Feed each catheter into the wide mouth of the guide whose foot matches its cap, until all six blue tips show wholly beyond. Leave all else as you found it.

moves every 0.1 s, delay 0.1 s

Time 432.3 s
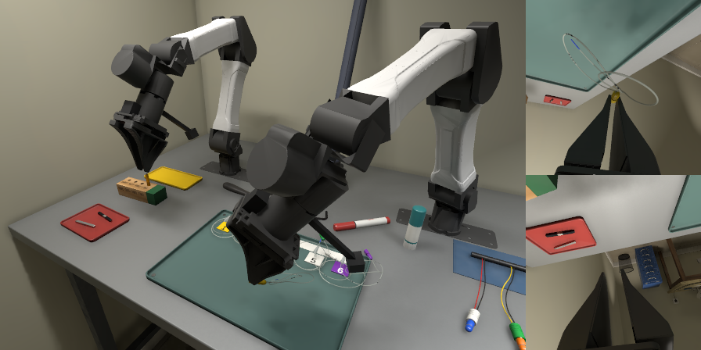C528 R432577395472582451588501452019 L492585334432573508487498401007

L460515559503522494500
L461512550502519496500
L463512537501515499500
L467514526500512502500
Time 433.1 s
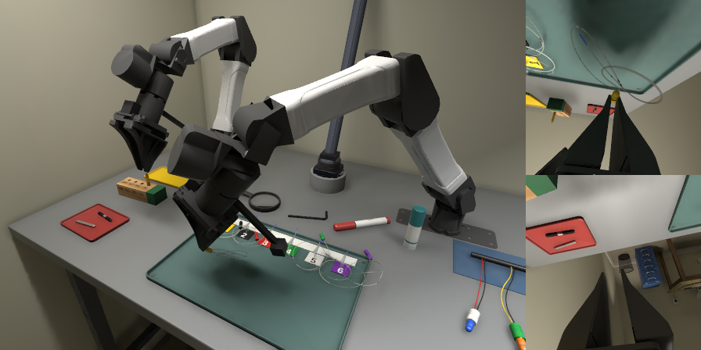C528 R432577395472582451588501452019 L470591358440575527459500409007

hold
hold
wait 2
L492513496500501501500
L490522489
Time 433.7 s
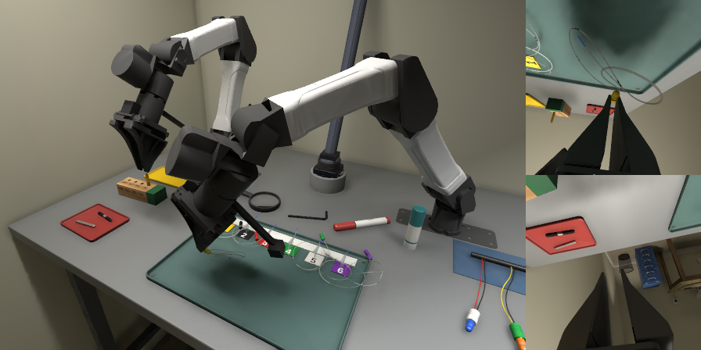C528 R432577395472582451588501452019 L469591358439575527459499409007

L493538487501500499500
L497551488502501497500
L498550490502500497500
L500543491
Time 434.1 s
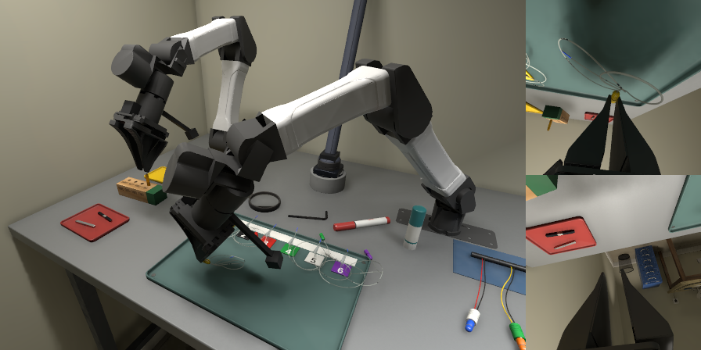C528 R432577395472582451588501452019 L469598356441576528459501409007

L500533495
L499524497501501500507
hold
hold
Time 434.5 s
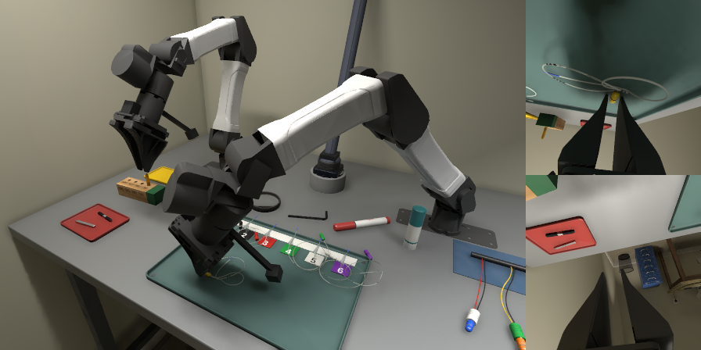C528 R432577395472582451588501452019 L469603355441576527459502409014

hold
hold
hold
hold
